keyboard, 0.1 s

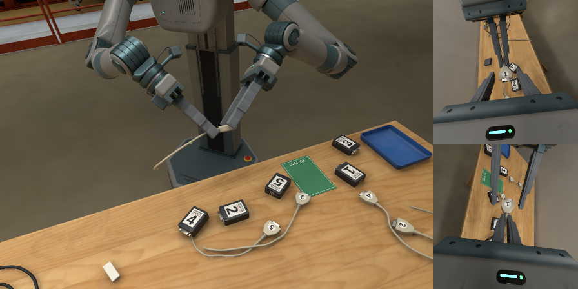R -41 424 537, 68 67 -30, 24 -59 -77, 7. L 2 414 559, -57 57 -60, -23 58 78, 62. Camera 645, -5 65 75, 100 7 0

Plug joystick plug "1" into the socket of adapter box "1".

R> x7 L> d7 r5 w6
